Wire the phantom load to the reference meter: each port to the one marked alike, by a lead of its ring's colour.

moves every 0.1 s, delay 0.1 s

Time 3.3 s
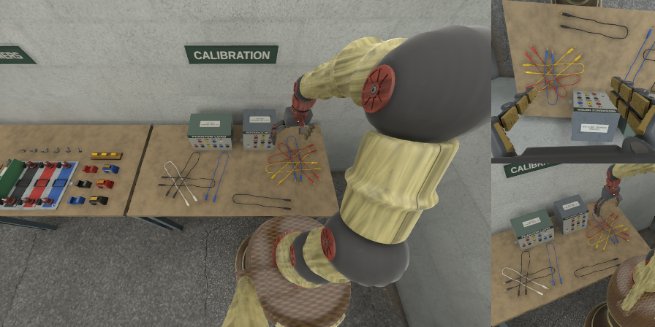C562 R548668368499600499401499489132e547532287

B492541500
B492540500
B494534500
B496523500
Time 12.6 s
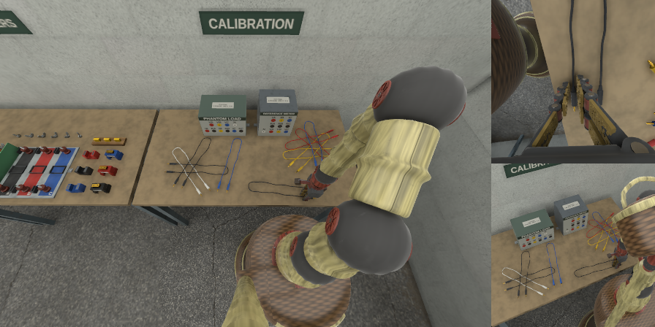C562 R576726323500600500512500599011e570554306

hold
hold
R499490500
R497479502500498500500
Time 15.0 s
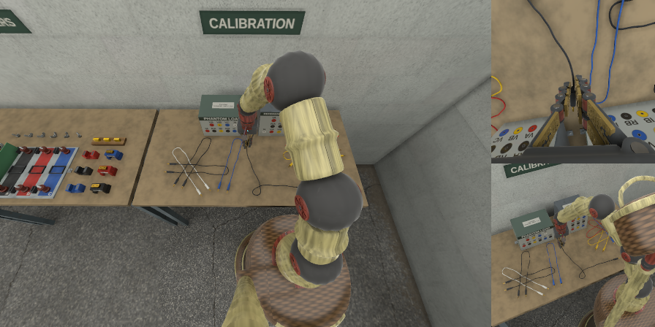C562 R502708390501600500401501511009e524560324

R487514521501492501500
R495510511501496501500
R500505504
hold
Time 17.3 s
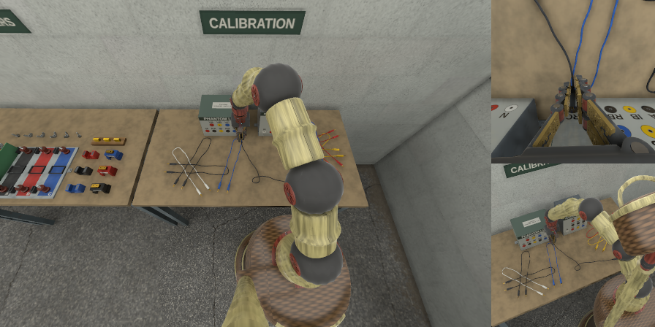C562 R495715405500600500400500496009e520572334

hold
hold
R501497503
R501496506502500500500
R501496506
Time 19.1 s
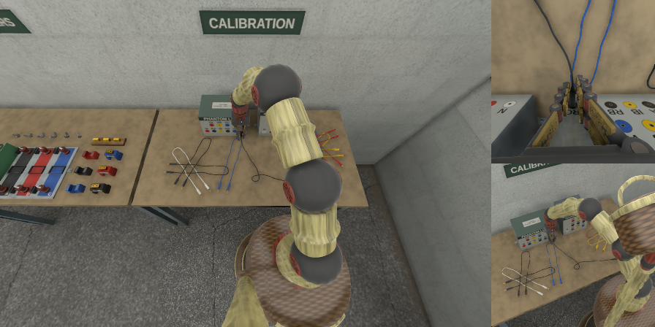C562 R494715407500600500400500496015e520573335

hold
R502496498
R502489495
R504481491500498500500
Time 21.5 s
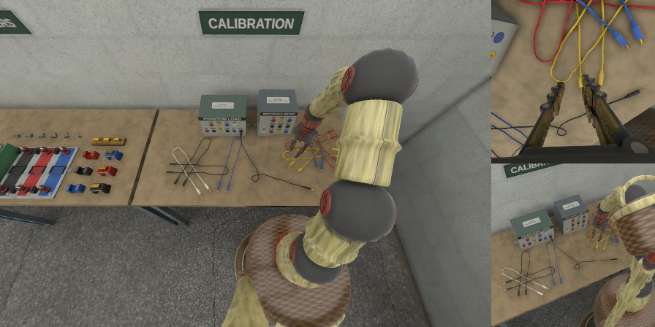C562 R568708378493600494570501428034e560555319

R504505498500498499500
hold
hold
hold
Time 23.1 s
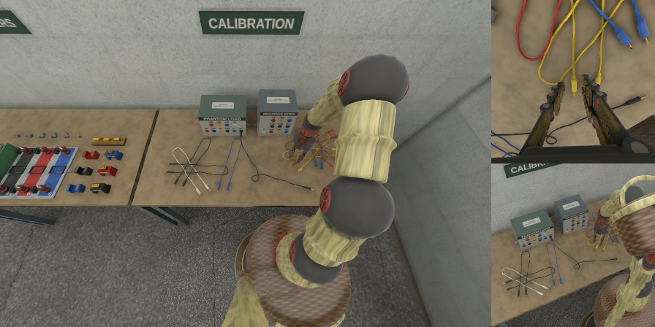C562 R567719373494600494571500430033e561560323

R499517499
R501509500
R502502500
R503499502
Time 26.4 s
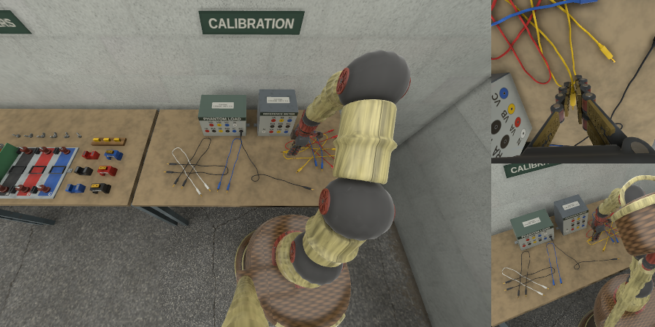C562 R562712381492600501488500401008e559557321

R487495510500540501500
R487496510500540501500
R488497511500539500500
R487498512500539500500
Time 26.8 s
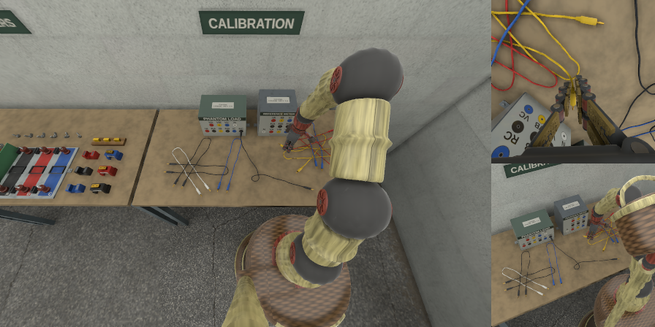C562 R557711386494600505435500424008e556556321

R487500513501540500500
R487503513501540500500
R489505513500535500500
R490507513500529501500
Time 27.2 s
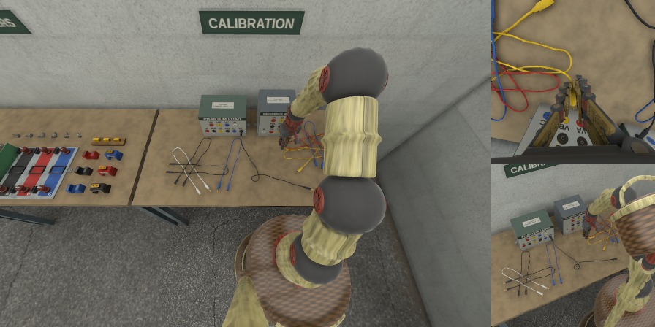C562 R551712392499600508403500477008e550559325

R494508510501519501500
R497507507501509500500
R500503503
hold
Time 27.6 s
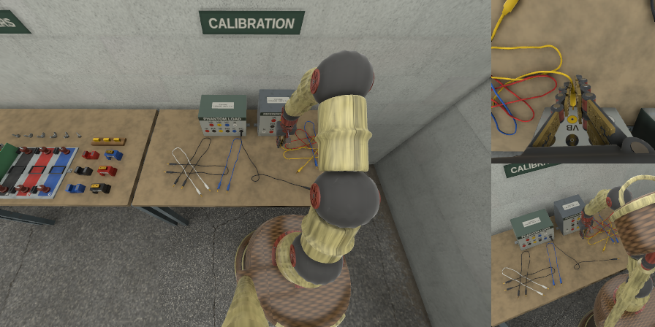C562 R549716396500600508400500495008e549561327

hold
R500499499
R500499499
R500499500
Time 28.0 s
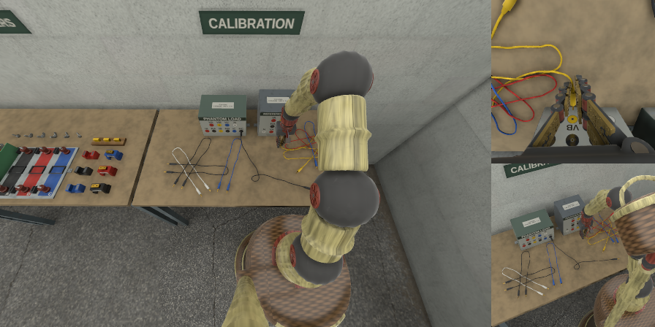C562 R549716396500600509400500495008e549562328

R501499505
R501499510
R502499513
R501499514
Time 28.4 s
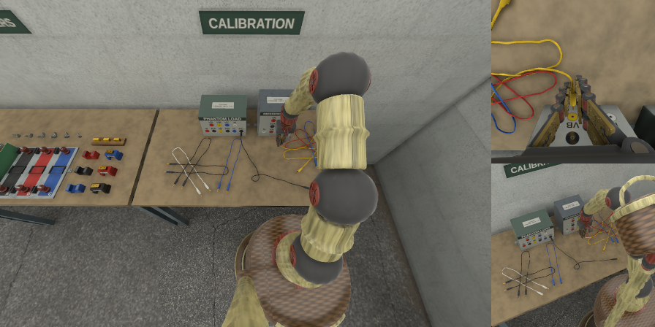C562 R549716399500600508400500495008e549563329

R501498511
R500498507
R500497506
R500497505501500500500
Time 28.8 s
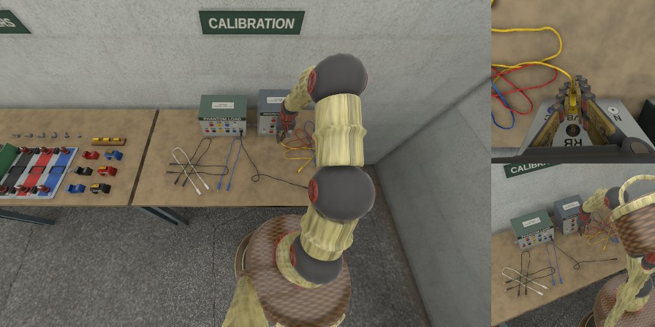C562 R549716404500600508400500495008e549565331

hold
R501498502
hold
hold
R501497504
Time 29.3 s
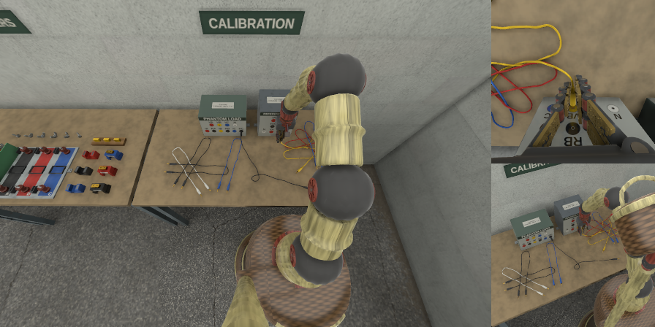C562 R549716405500600508400500494008e549566332

R501496507
R501495510502500500500
R501494511504500500500
R501494513
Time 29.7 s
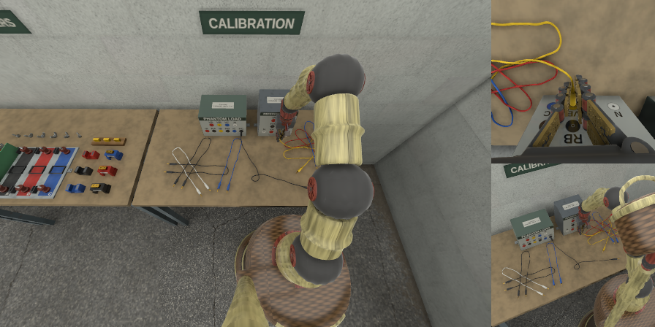C562 R549716407500600508400500494008e549566333

R501494515504501500500
hold
R501493512
hold
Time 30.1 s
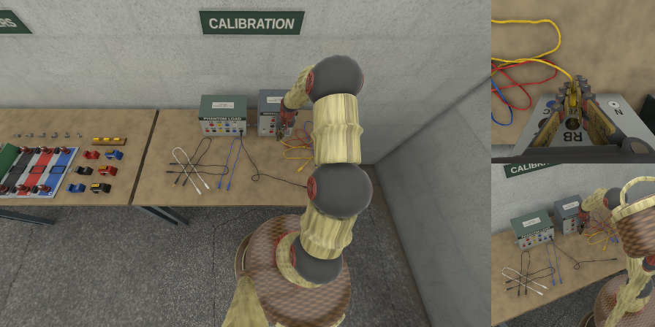C562 R549716408500600509400500495008e549567335

hold
R501496505502500500500
R501498499500500500512
R500498498
hold
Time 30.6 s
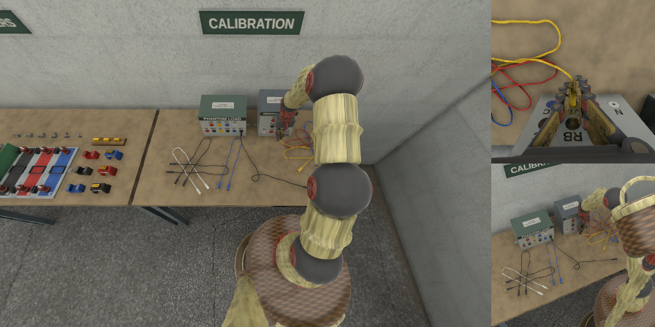C562 R549716407500600507400500495008e549567334

R501498498
hold
hold
R500497498
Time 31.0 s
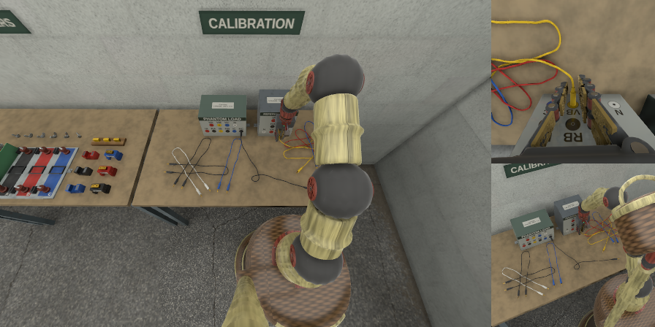C562 R549716407500600508400500495021e549567333

R500490495
R498481488500497500500
R488474477500485500500
R476474467500473500514
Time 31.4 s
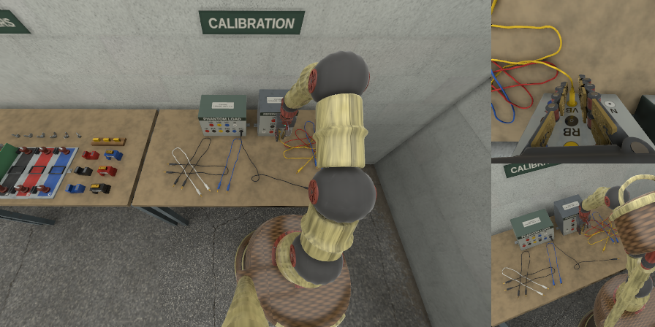C562 R548711403499600508400500491021e549563330

R469479465500465500500
R465486466499462500500
R465491468499460500500
R466494469499459501500
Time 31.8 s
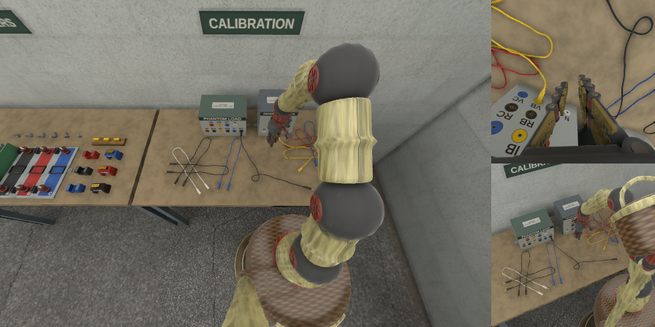C562 R535703390496600507418501443021e544554320

R467495470499458501500
R468496470499458500500
R468497472499458500500
R469498472499458501500
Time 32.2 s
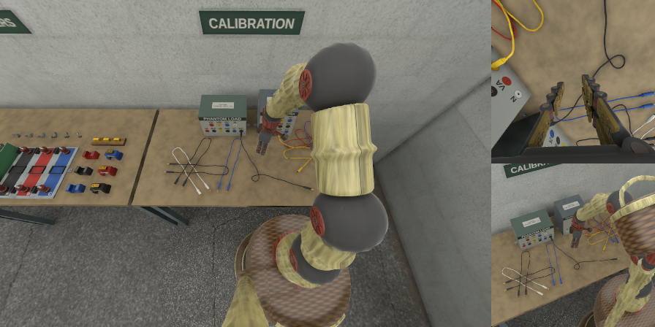C562 R521702377493600503466501406035e538550313

R469498473500458501500
R469499472500458501500
R468500472499459501500
R468501473499459501500
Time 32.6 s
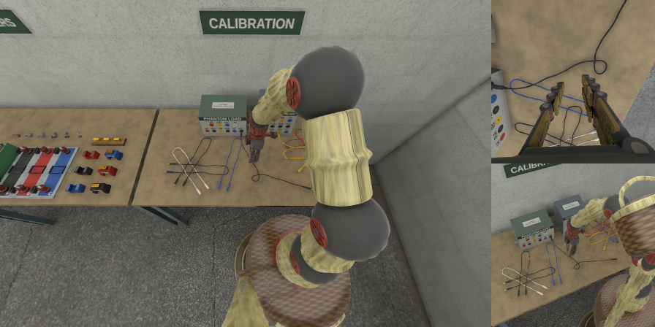C562 R508702366492600498528500404035e532548308

R467502472500459501500
R466503471500459501500
R464504470500460500500
R463506470499462500500
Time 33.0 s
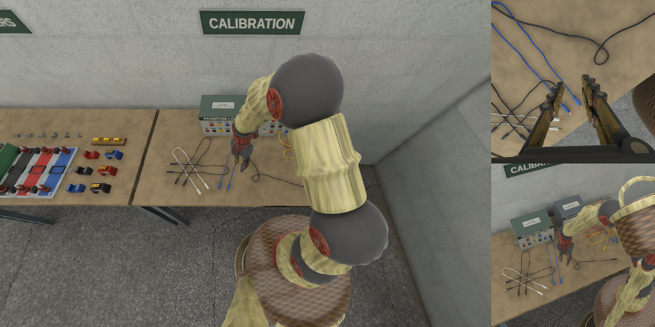C562 R493704354495600494578500437035e524549305

R466510472499467501500
R472512476499474501500
R482512484500485501500
R491510491500493501500
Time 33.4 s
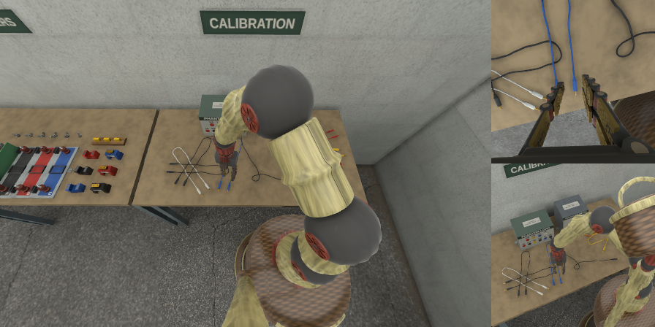C562 R480708343499600491597499477035e515551302

R498505496
hold
hold
hold
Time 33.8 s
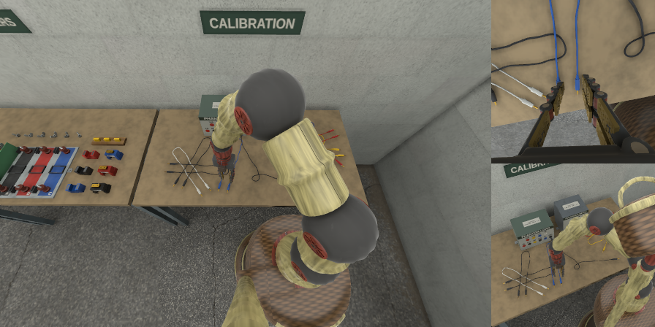C562 R478711342499600491598500480035e512553303

hold
hold
hold
R502498499
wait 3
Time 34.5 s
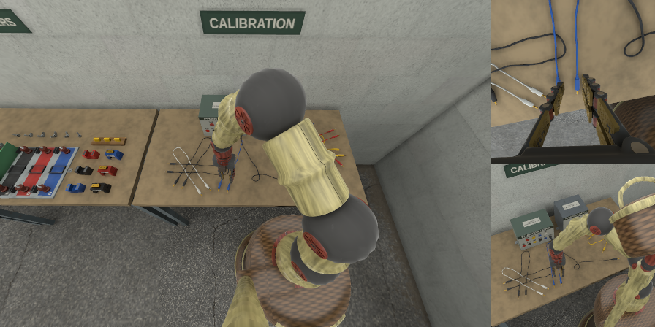C562 R479711342499600491598500480035e512553303

R505511499500501501487
R509524498
R509529498500501500500
R504525499
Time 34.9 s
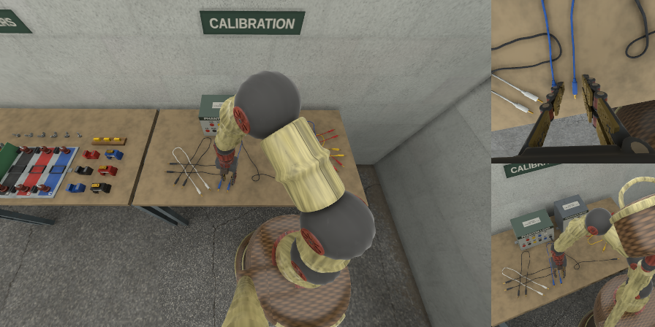C562 R481718341498600491598500479034e511556306

R501519499
R501512498
R501505499
hold
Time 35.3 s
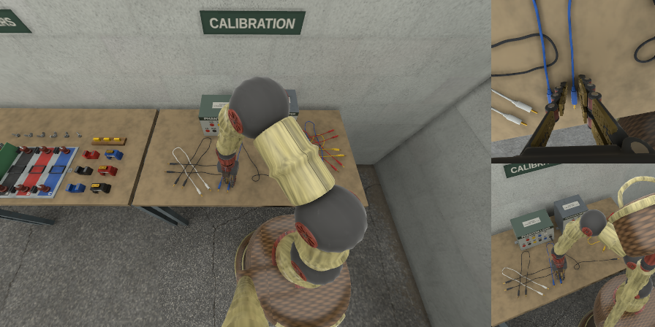C562 R481725341498600491598500479021e509562310

R501501499500500500479
hold
hold
hold
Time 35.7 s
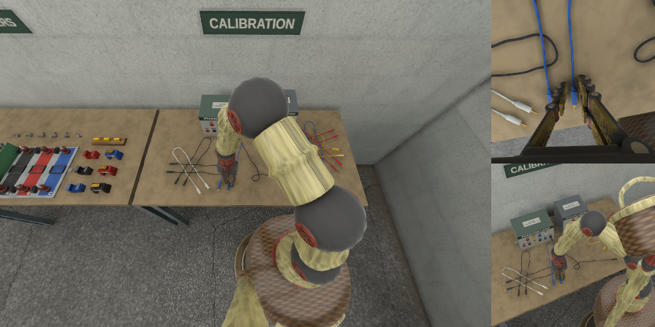C562 R481725342499600492598500479021e508562310

hold
hold
hold
hold
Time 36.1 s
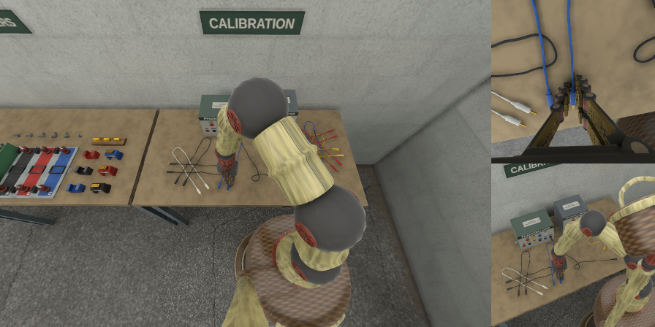C562 R481725341499600492598499478009e508562310

hold
hold
R501490499500501501500
R503478501500504501500
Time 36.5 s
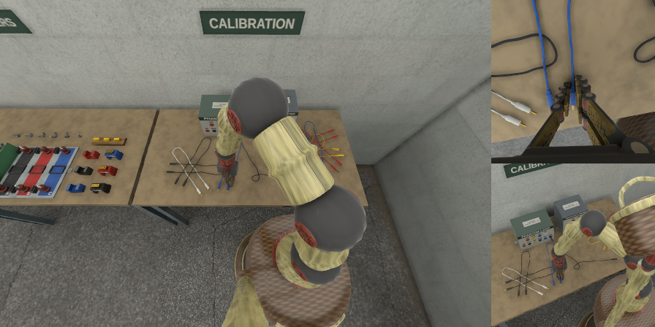C562 R481725341499600492598500478009e508562310

R513466508500514501500
R525461515500525500500
R534465521499532500500
R538473525499535499500
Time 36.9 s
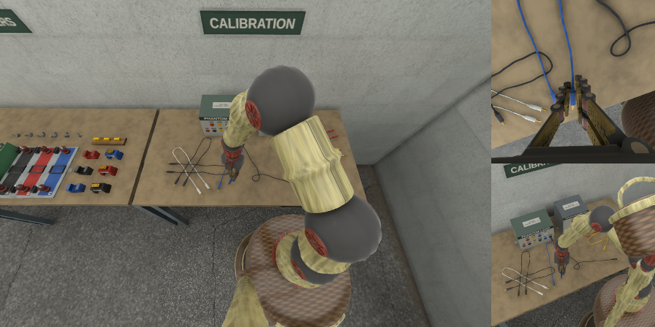C562 R488712346495600493589501454009e517554306

R539480526499537499500
R538484526500538499500
R537487525500539499500
R537489525500540499500
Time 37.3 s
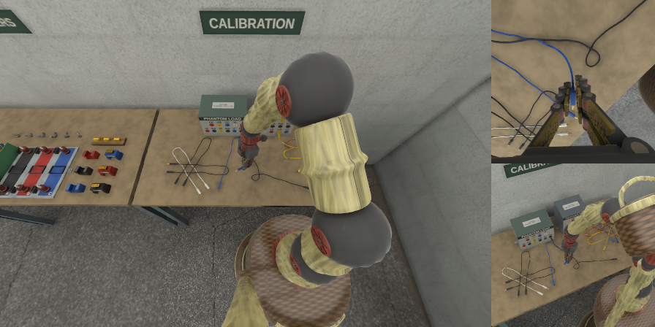C562 R503704357491600495552500414009e528549305

R538491525500540499500
R538492525501540499500
R537493525501540499500
R537494525500540499500
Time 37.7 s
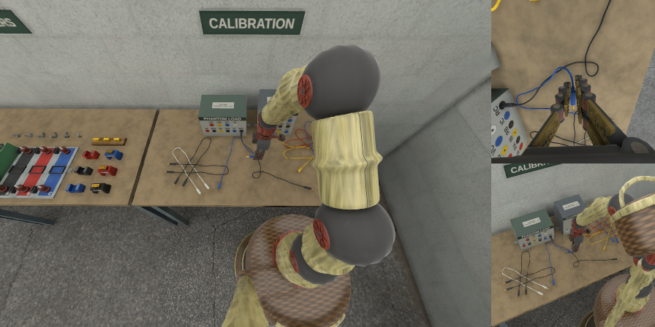C562 R518701368490600500495500400009e536547307

R537496525500539499500
R537497525500539499500
R538498525500539499500
R539499526500539499500
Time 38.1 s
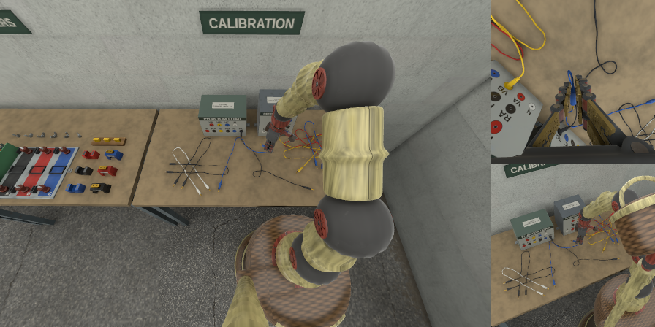C562 R535700381493600505434499424009e545549312

R540501527500538499500
R541504528501538499500
R542509528501536499500
R540514528500533500500
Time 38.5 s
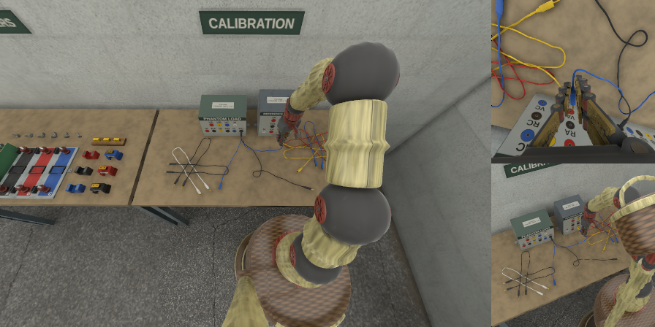C562 R550701392497600507406499465009e550552317

R529524521500525500500
R516531513501516499500
R506528505501508499500
R500517501
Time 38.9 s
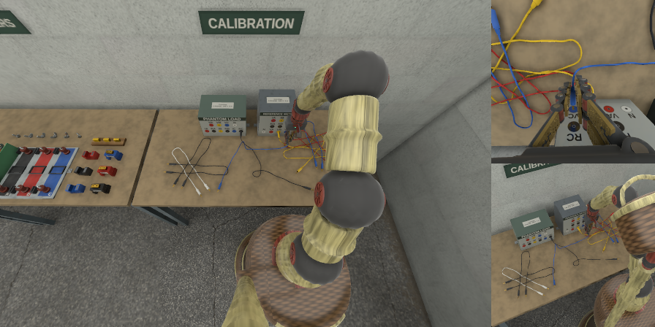C562 R561712399499600507400499497009e555561327

R499507499
hold
hold
hold
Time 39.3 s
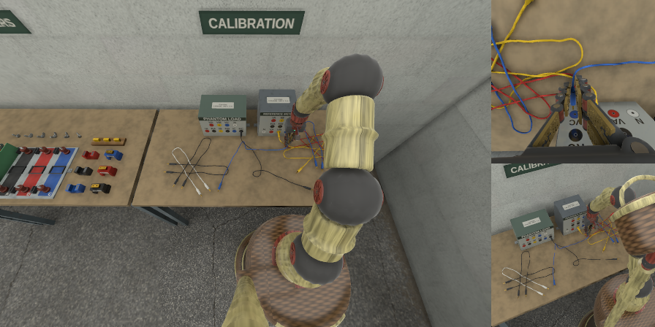C562 R561716400499600508400499498009e555564329

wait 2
R499498499
hold
R499499499
hold
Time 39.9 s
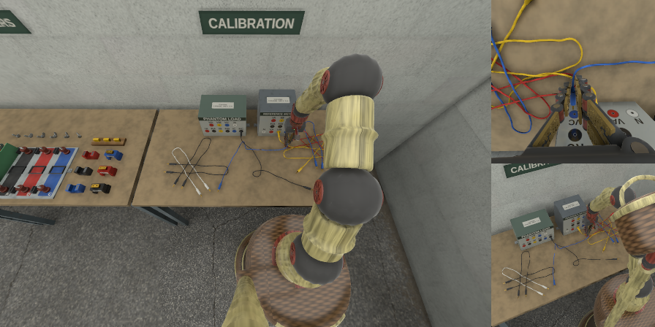C562 R561716400499600508400499497009e555564329

Re499498508
R500498499
R500498501
R499498505500499500500
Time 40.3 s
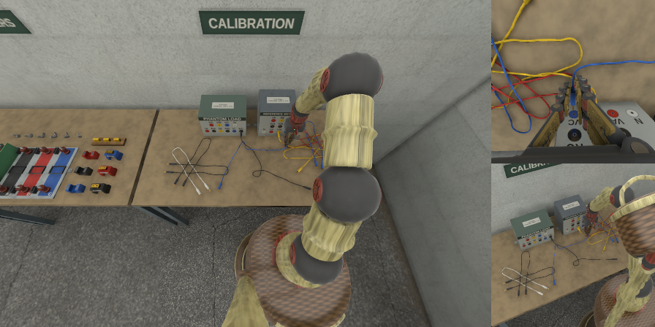C562 R560716400499600508400499497009e555564330

R499498508
R500498508
R500498507501500499500
R500498506
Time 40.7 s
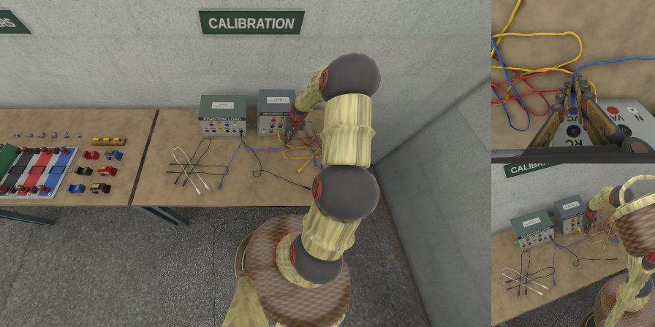C562 R560716403499600508400499496009e555565332

R500497504502500500500
R501497502
R501497501501500500500
hold
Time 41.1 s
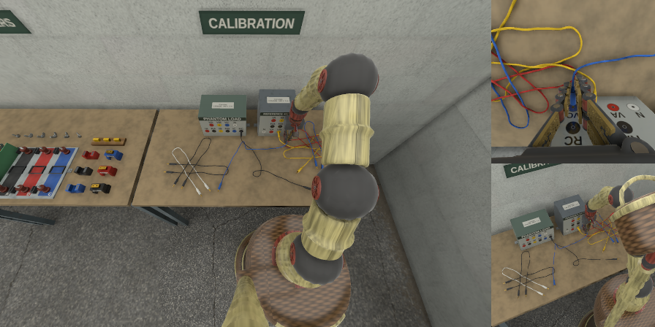C562 R560716405499600509400500496009e555565332

hold
R501497504
R501496507502500500500
R501495510
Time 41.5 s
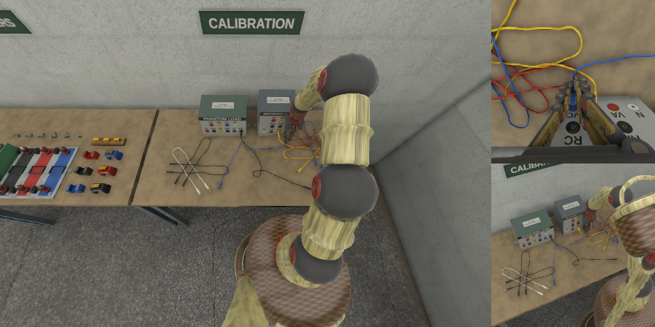C562 R560715406500600508400500496009e555566333

R502495510503500500500
R502494513
R502494515504501499500
hold
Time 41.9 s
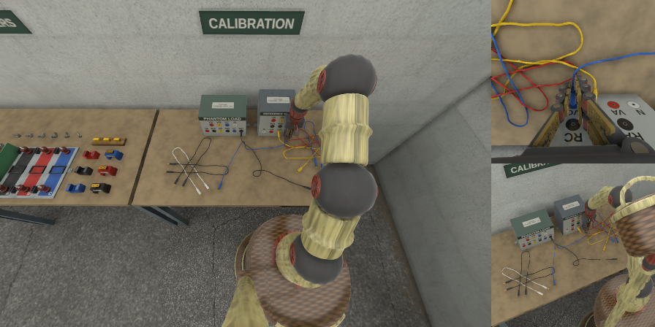C562 R560715408499600508400500495009e555567335

hold
hold
R501495504502500500500
R501497499500500500512
R501498498
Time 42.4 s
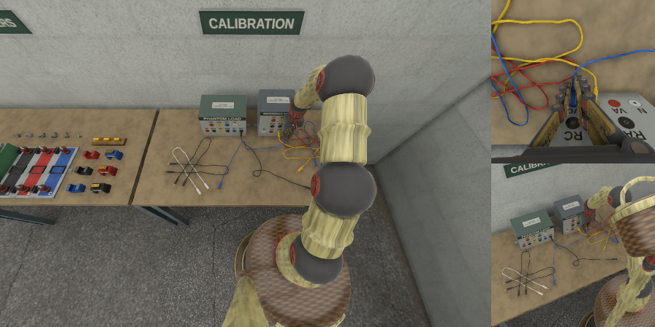C562 R560716408500600508400500496009e555567335

hold
hold
hold
hold
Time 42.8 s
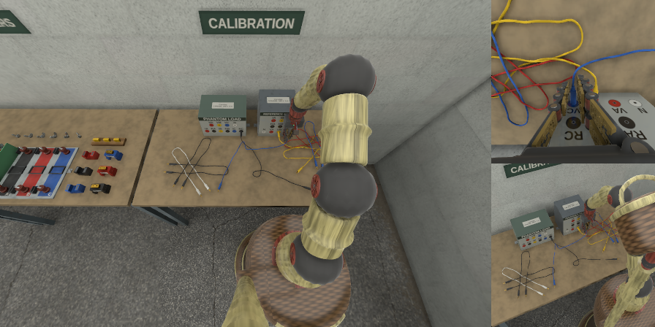C562 R560716407500600508400500496019e555567333

R500497498
R500489494
R501481487500503500500
R505475472499515500500
